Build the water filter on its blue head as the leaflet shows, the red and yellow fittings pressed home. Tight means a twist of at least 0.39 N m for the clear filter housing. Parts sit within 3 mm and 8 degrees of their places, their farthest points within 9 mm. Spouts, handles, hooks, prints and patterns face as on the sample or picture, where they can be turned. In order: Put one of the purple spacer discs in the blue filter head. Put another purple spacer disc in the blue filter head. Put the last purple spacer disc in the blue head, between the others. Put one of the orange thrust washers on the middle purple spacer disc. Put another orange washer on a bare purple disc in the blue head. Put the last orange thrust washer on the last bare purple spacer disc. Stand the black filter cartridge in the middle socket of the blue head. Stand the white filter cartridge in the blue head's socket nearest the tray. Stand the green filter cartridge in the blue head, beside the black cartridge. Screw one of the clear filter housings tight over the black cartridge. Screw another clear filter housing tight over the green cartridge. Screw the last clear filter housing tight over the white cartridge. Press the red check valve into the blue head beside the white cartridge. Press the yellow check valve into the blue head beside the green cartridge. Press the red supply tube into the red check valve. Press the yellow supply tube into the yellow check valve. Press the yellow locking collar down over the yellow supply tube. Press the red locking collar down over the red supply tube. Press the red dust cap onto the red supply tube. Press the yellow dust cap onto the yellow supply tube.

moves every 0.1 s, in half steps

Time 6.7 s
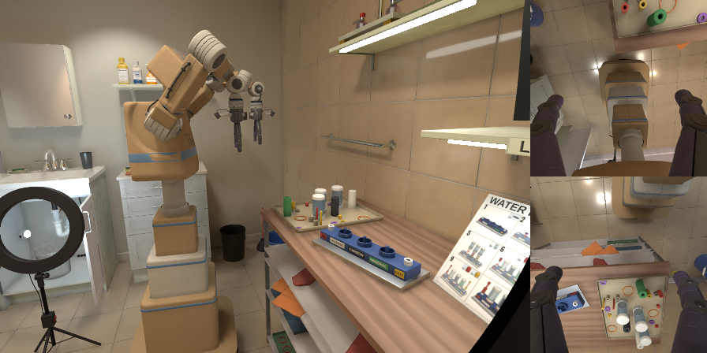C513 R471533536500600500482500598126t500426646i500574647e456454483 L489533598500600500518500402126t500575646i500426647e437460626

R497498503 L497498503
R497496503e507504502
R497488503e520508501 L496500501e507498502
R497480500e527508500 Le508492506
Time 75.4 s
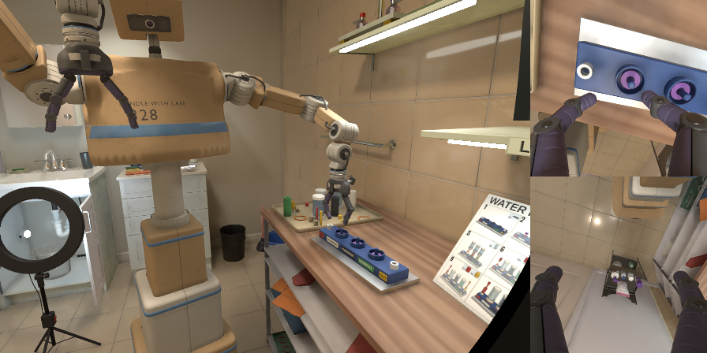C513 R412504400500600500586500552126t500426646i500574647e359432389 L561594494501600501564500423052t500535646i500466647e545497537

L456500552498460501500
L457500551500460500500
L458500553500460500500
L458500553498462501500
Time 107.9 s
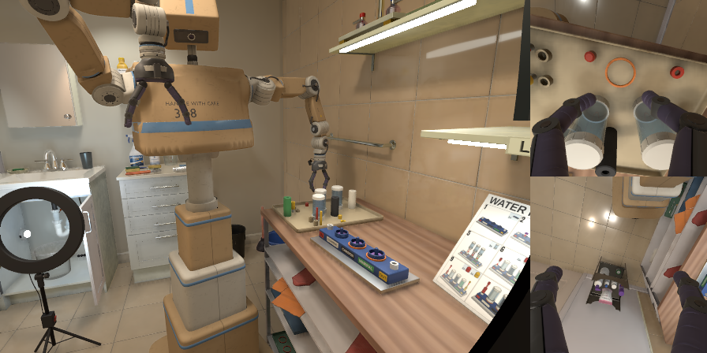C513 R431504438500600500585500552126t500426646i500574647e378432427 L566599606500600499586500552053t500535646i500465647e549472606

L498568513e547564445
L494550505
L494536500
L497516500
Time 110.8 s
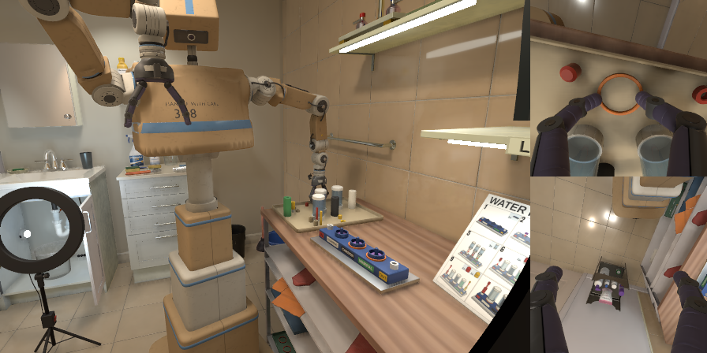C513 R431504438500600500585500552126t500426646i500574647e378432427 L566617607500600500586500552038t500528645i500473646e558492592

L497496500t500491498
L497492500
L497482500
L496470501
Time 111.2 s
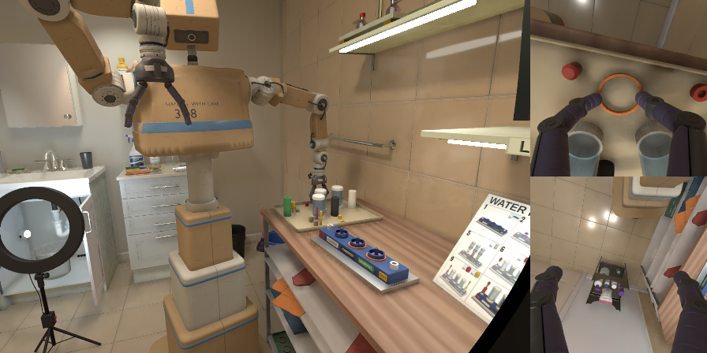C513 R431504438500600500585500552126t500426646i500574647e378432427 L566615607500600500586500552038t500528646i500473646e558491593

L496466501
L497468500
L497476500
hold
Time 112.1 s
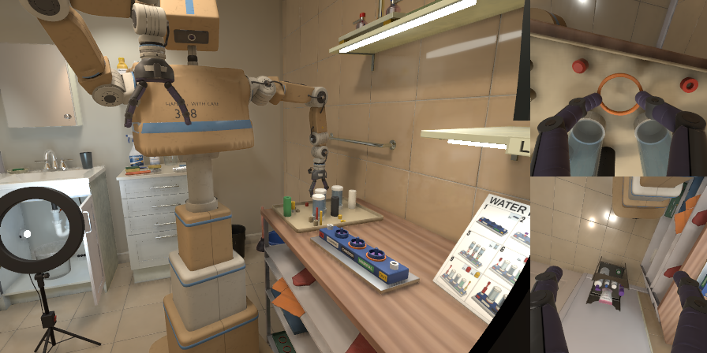C513 R431504438500600500585500552126t500426646i500574647e378432427 L566607607500600500585500552038t500528646i500473646e557483596

Re502500499 L498436501e487440519
L496414498e480418523
L498398489e468408528
L498396470e465406520
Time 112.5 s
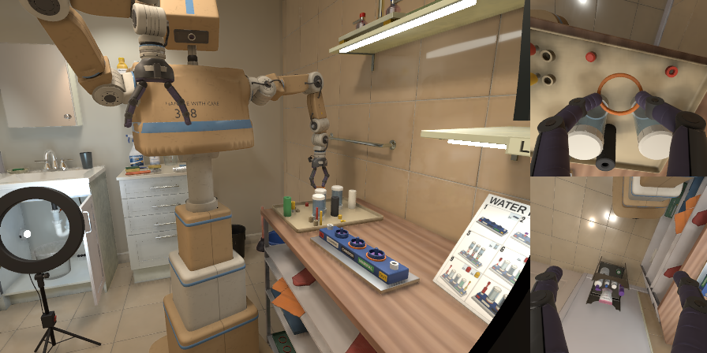C513 R431504438500600500585500552126t500426646i500574647e378432427 L566590605500600500585500552038t500528646i500473646e552467601

L497416439e472432511
L497442412e487462501
L498472392e505498493
L498492385500498500500e519522486
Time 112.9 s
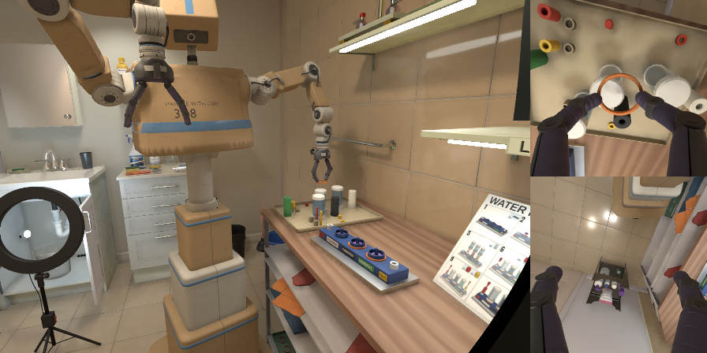C513 R431504438500600500586500552126t500426646i500574647e378432427 L566580587500600501585500552038t500528646i500473646e549458602

L496504384
L495508385
L495510385
L496510384
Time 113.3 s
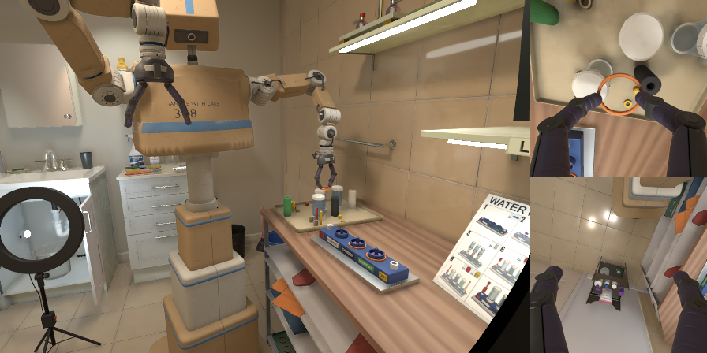C513 R431504438500600500585500552126t500426646i500574647e378432427 L566583563500600500585500553038t500528646i500473646e555468598

L498510382
L496510386
L496508384
L496508384500498500500
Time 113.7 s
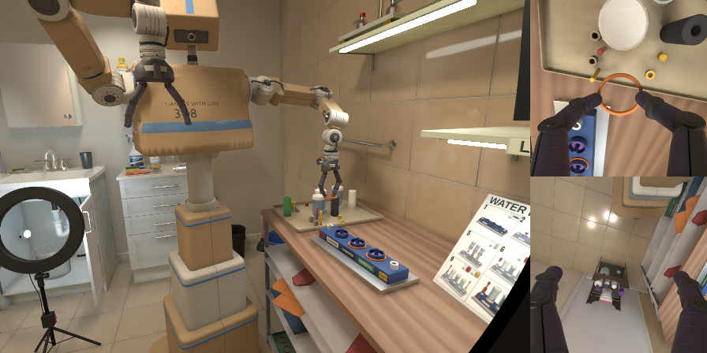C513 R431504438500600500585500552126t500426646i500574647e378432427 L566585539500600500585500553038t500528646i500473646e562486587

L496508384
L495510385e517558395
L495510385e513538387
L496508384e509520380
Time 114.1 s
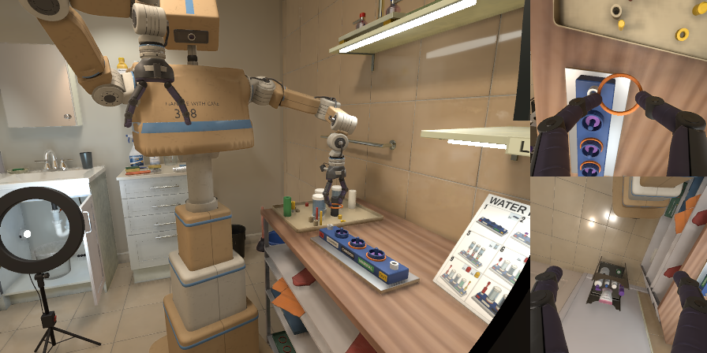C513 R431504438500600500586500552126t500426646i500574647e378432427 L565588515499600500585500553038t500528646i500473646e565498566

L495510388e502508384
L497510391e495498382
L498514403e486504396
L496518423e480510417
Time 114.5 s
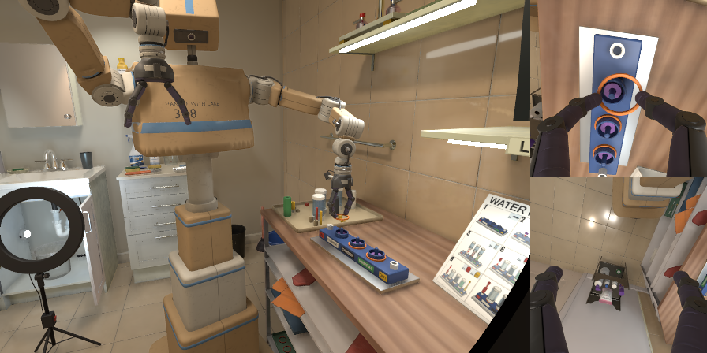C513 R431504438500600500586500552126t500426646i500574647e378432427 L565591493499600501585500553038t500528646i500473646e564499543

L497522457
L498522486
L497514500499498498500
hold
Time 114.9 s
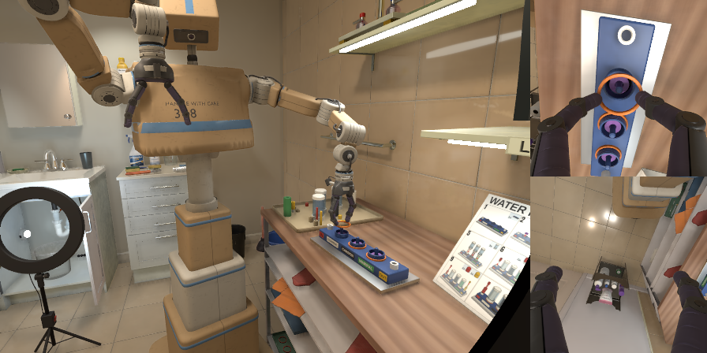C513 R431504438500600500585500552126t500426646i500574647e378432427 L565595490500600501584500554038t500528646i500473646e562502537

hold
hold
L497504500
L496510501
L496514501
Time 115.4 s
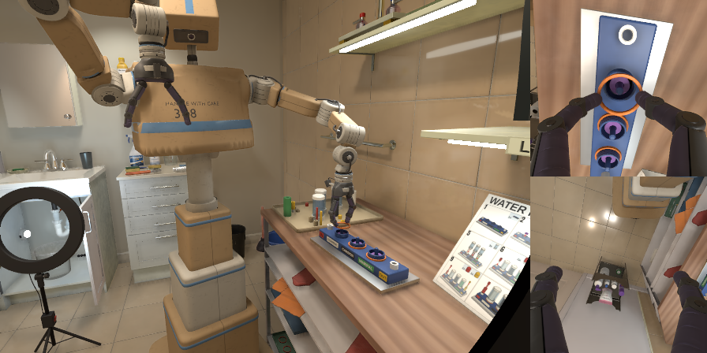C513 R431504438500600500586500552126t500426646i500574647e378432427 L565596490500600500584500554038t500528646i500473646e561503537

L497514503
L497518503
L498520501
L498520501
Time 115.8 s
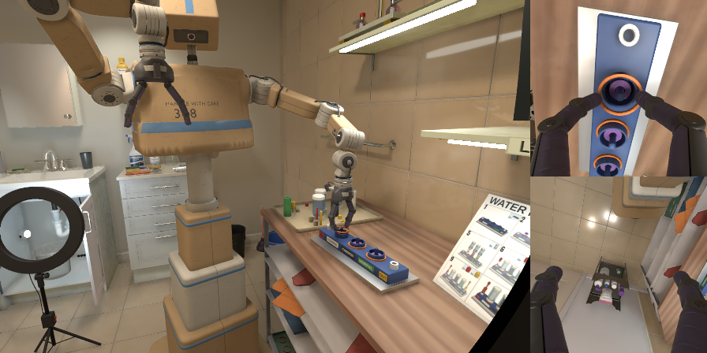C513 R431504438500600500585500552126t500426646i500574647e378432427 L565601490500600500584500554038t500528646i500473646e560505536

L497514500t500492498i500513496
L496506501499500498500t500496499i500508498
L497500503t500504500i500498500
Lt500510500i500490500
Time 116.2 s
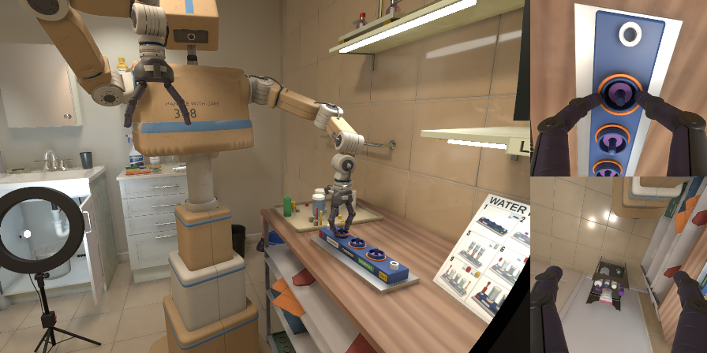C513 R431504438500600500585500552126t500426646i500574647e378432427 L565603490500600500584500554038t500528645i500473646e560506536

Lt500511501i500488501
Li500490501
Lt500503500i500496500
hold
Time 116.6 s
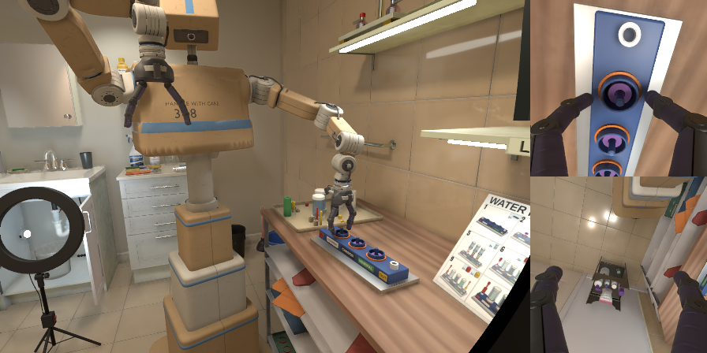C513 R431504438500600500585500552126t500426646i500574647e378432427 L565603490500600500584500554059t500538646i500463646e560506536

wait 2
L498488507t500495500i500505500
L500478516500498500500
L503468540500494500500t500495500
L507466566500492500500t500497500i500505500
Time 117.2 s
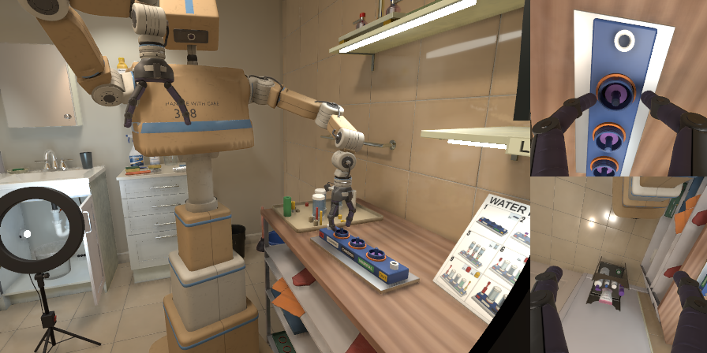C513 R431504438500600500585500552126t500426646i500574647e378432427 L566600493500600500583500555050t500534646i500467646e562504540

L511470589498490501500t500500501i500501500
L515474599500488500500t500499500
L516478603500486500500
L516480603501486502500
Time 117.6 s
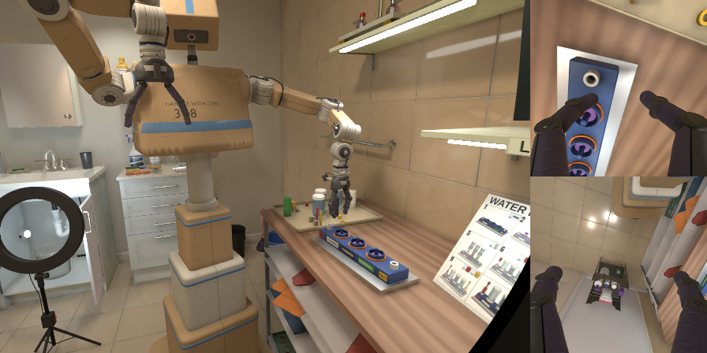C513 R431504438500600500585500552126t500426646i500574647e378432427 L569595512501600499578500562048t500533646i500468647e565499559

L514482604501486502500
L514482604500486500500t500501500
L514482604500486500500
L516482606500488500500
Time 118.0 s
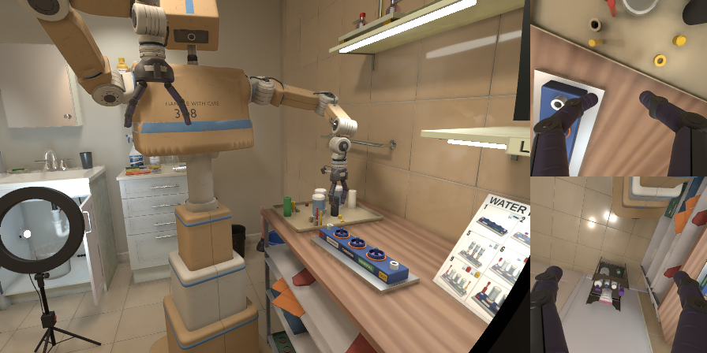C513 R431504438500600500585500552126t500426646i500574647e378432427 L572592531501600500572500569048t500533646i500468647e564491578

L514482604500488500500
L514482604501486502500
L514484604501486502500
L516486603500488500500
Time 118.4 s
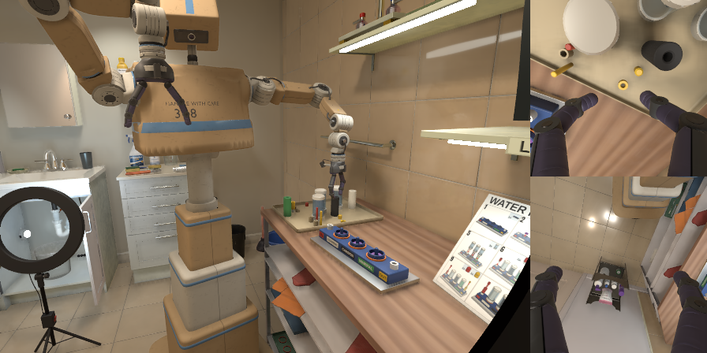C513 R431504438500600500585500552126t500426646i500574647e378432427 L576589555500600500565500576048t500533646i500468647e560481591

L512494593499488498500
L509502577500490500500
L505510549500494500500
L502514520
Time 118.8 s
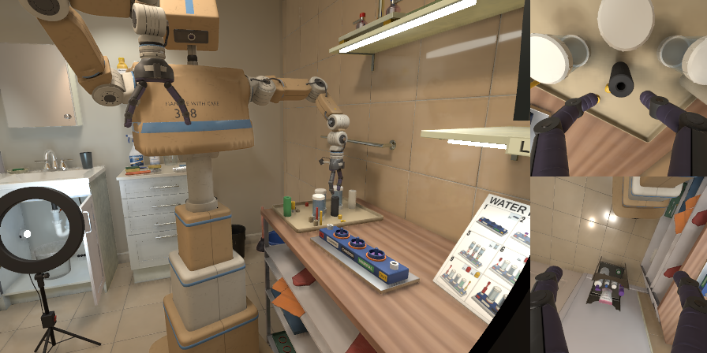C513 R431504438500600500585500552126t500426646i500574647e378432427 L579589570500600500560500580048t500533646i500468647e556475597

L497510505
hold
hold
L497498500
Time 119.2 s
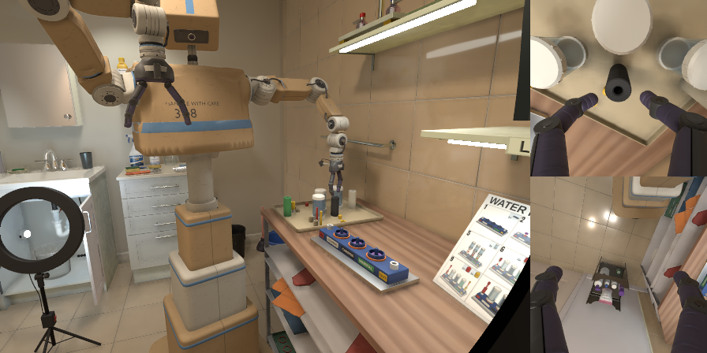C513 R431504438500600500585500552126t500426646i500574647e378432427 L578591571500600500560500580048t500533646i500468647e557476596

hold
L497508500
L497518500
L497530500
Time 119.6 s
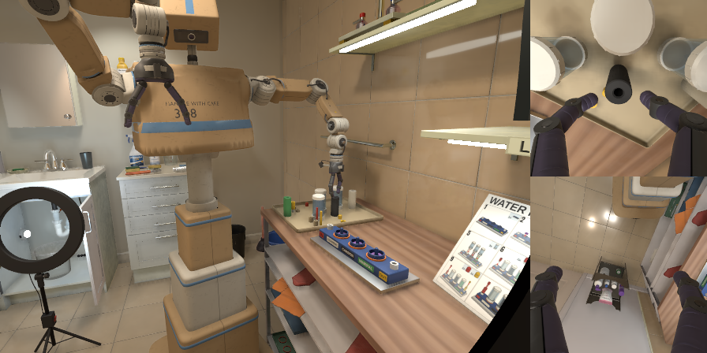C513 R431504438500600500585500552126t500426646i500574647e378432427 L579593571500600500560500580048t500533646i500468647e557478595

L497534500
L497530500
L497518500
hold
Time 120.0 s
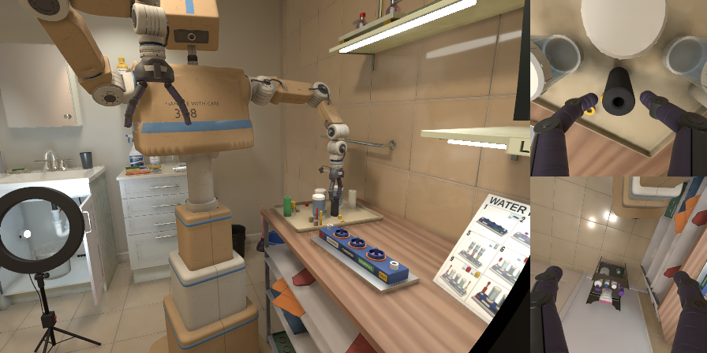C513 R431504438500600500585500552126t500426646i500574647e378432427 L579600571500600500560500580048t500533646i500468647e559482593

L496500501
hold
Lt500495500i500505500
hold
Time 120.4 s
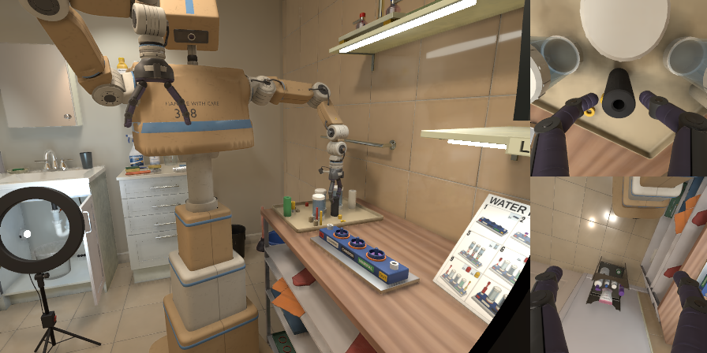C513 R431504438500600500585500552126t500426646i500574647e378432427 L578600571500600500560500580045t500531646i500470647e559482593

Lt500495500i500505500
Lt500495500i500505500
Lt500495500i500505500
Lt500495500i500505500
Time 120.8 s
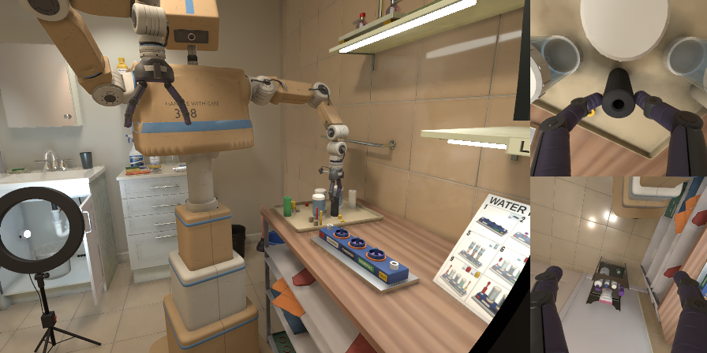C513 R431504438500600500585500552126t500426646i500574647e378432427 L578600571500600500560500580033t500525646i500475647e559482593

Lt500495500i500505500
Lt500494498i500510497
Lt500482493i500528489
Lt500471486i500542477
L498496501t500469484i500545474
L498490501t500468484i500545473
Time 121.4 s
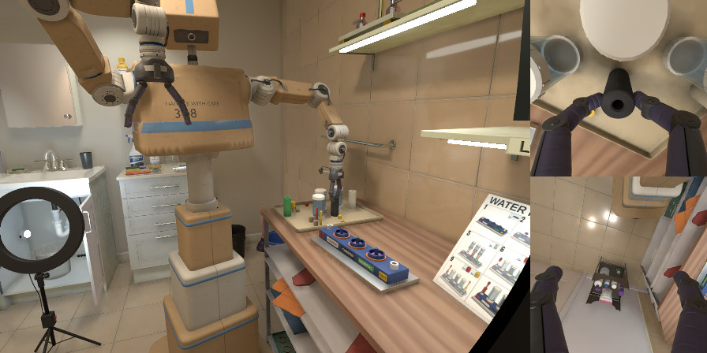C513 R431504438500600500585500552126t500426646i500574647e378432427 L579600571500600500560500580028t500522645i500477646e559482593

L497482500
L497470500
L498462501
L497466500
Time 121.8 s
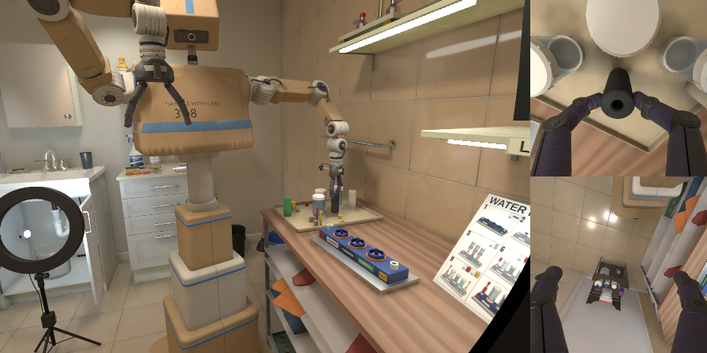C513 R431504438500600500585500552126t500426646i500574647e378432427 L579595571500600500560500580028t500522645i500477646e558479595

L497476503
L497486500
hold
hold
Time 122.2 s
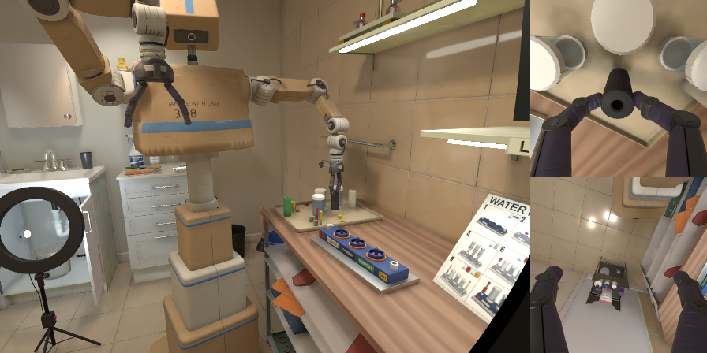C513 R431504438500600500585500552126t500426646i500574647e378432427 L579593571500600500560500580028t500522645i500477646e557477596

hold
L498494489
L496490471
L494486444
L492482422
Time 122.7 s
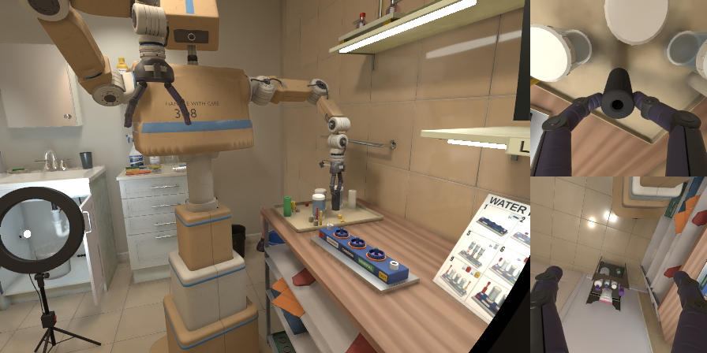C513 R431504438500600500585500552126t500426646i500574647e378432427 L578592565500600500559500580028t500522645i500477646e558478594

L492478400
L494476393
L492476388
L490476389e526536427
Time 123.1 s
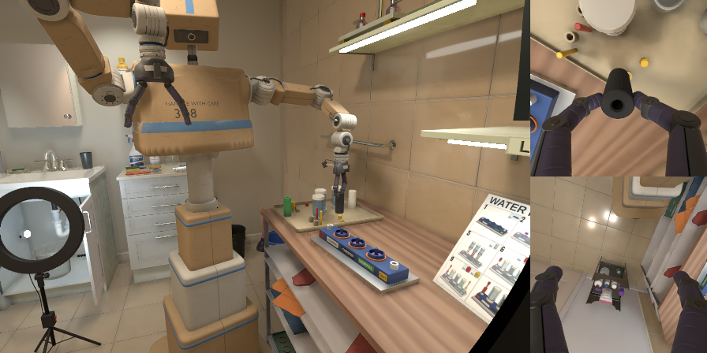C513 R431504438500600500586500552126t500426646i500574647e378432427 L577588544500600500560500580028t500522645i500477646e562486585

L492476390
L495474388500502500500
L491476393
L492476390
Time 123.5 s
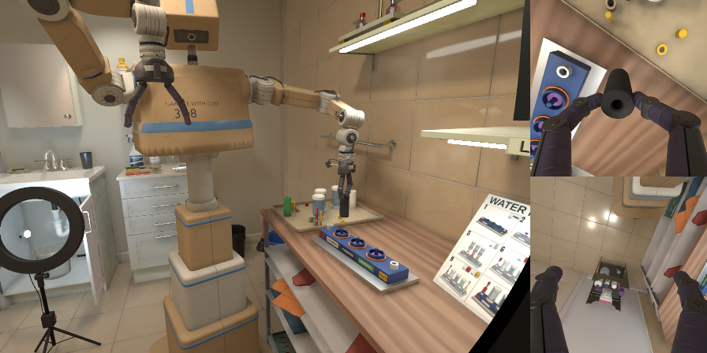C513 R431504438500600500586500552126t500426646i500574647e378432427 L576583522500600500560500580028t500522645i500477646e566491569

L490476386e507504393
L490478389e503482385
L492476388e495470385
L493476392e485474383
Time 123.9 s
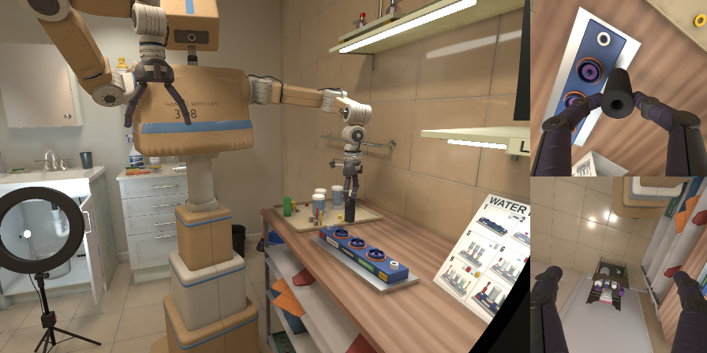C513 R431504438500600500585500552126t500426646i500574647e378432427 L575579498500600500560500580028t500522645i500477646e567489546

L491480393500502500500e472480383
L491482393e461478380
L492486409e456482392
L493492426e453494411
